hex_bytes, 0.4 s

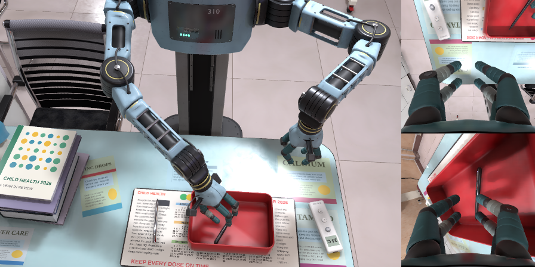R 86 1042 464, 48 82 -30, -70 57 43, 27, tips 19 -22 131, 19 22 131, -19 22 131, -19 -22 131. L 285 918 592, 0 100 0, -100 0 6, 23, tips 19 20 131, 19 -19 131, -19 -19 131, -19 20 131. Camera 1111, 1 81 59, 100 -2 0

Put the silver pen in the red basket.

9989F84F15E371B661C0E800800800800800800800800800800800800800800800800800800CBB800800800800800800800800800800800800
